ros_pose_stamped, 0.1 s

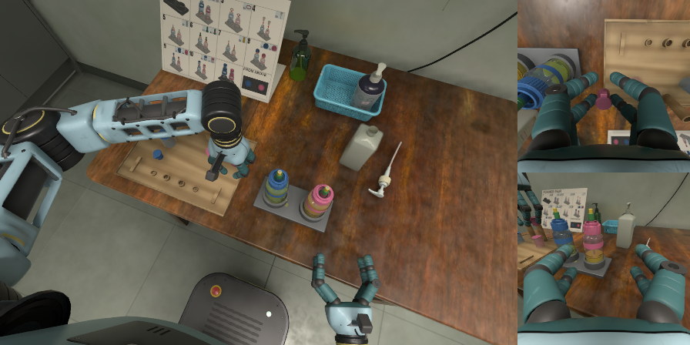R 325 -193 131, 94 33 -7, 33 -94 0, 82, tips 19 -49 131, 19 49 131, -19 49 131, -19 -49 131. L 444 112 149, 0 0 -100, 1 100 0, 14, tips 19 16 131, 19 -15 131, -19 -17 132, -19 17 132. Base. Camera 211 -41 711, 39 14 -91, 36 -93 1
right_pose: {position: {x: 0.3252, y: -0.1927, z: 0.1306}, orientation: {x: -0.721, y: -0.122, z: -0.673, w: 0.115}}
right_gripper: {position: 0.0822}
right_thumb: {thumb_x: 0.0186, thumb_y: -0.0490, thumb_z: 0.1309}
right_index: {index_x: 0.0186, index_y: 0.0495, index_z: 0.1306}
right_middle: {middle_x: -0.0186, middle_y: 0.0490, middle_z: 0.1312}
right_ring: {ring_x: -0.0186, ring_y: -0.0494, ring_z: 0.1307}
left_pose: {position: {x: 0.4438, y: 0.1119, z: 0.1487}, orientation: {x: 0.003, y: 1.000, z: 0.001, w: 0.001}}
left_gripper: {position: 0.0144}
left_thumb: {thumb_x: 0.0187, thumb_y: 0.0156, thumb_z: 0.1312}
left_index: {index_x: 0.0186, index_y: -0.0149, index_z: 0.1311}
left_middle: {middle_x: -0.0186, middle_y: -0.0166, middle_z: 0.1317}
left_ring: {ring_x: -0.0186, ring_y: 0.0169, ring_z: 0.1317}
base: {forward: 0.0000, left: 0.0000, turn_left: 0.000}

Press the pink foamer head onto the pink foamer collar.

right_pose: {position: {x: 0.3251, y: -0.1926, z: 0.1306}, orientation: {x: -0.721, y: -0.123, z: -0.672, w: 0.116}}
right_gripper: {position: 0.0824}
right_thumb: {thumb_x: 0.0186, thumb_y: -0.0497, thumb_z: 0.1310}
right_index: {index_x: 0.0186, index_y: 0.0501, index_z: 0.1314}
right_middle: {middle_x: -0.0186, middle_y: 0.0497, middle_z: 0.1311}
right_ring: {ring_x: -0.0186, ring_y: -0.0495, ring_z: 0.1306}
left_pose: {position: {x: 0.4512, y: 0.0545, z: 0.1837}, orientation: {x: 0.004, y: 1.000, z: -0.001, w: 0.001}}
left_gripper: {position: 0.0142}
left_thumb: {thumb_x: 0.0187, thumb_y: 0.0153, thumb_z: 0.1304}
left_index: {index_x: 0.0186, index_y: -0.0150, index_z: 0.1314}
left_middle: {middle_x: -0.0186, middle_y: -0.0106, middle_z: 0.1299}
left_ring: {ring_x: -0.0186, ring_y: 0.0104, ring_z: 0.1297}
base: {forward: -0.0001, left: 0.0001, turn_left: 0.000}
